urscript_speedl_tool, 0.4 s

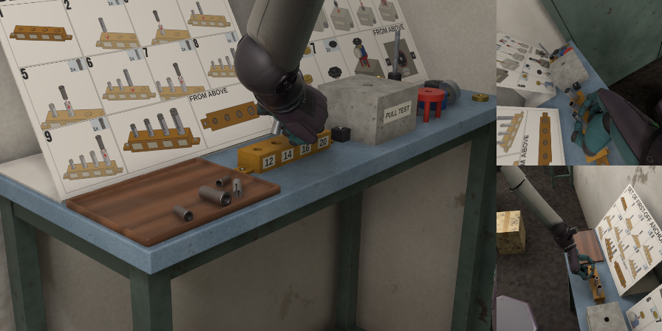R 44 296 1018, -40 49 78, 91 31 27, 2, tips 17 34 106, 19 58 108, 7 45 63, -10 43 56, -22 42 51. Camera 364, 0 34 94, 100 0 0

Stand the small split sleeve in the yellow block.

speedl(in_tool([0.000, 0.000, 0.000, 0.00, 0.00, 0.00]), a=5)
rq_move(255)
set_thumb([0.001, -0.009, 0.003])
set_index([-0.002, 0.005, 0.003])
set_middle([0.000, -0.001, 0.005])
set_ring([0.000, -0.003, 0.005])
set_little([0.002, -0.002, 0.005])
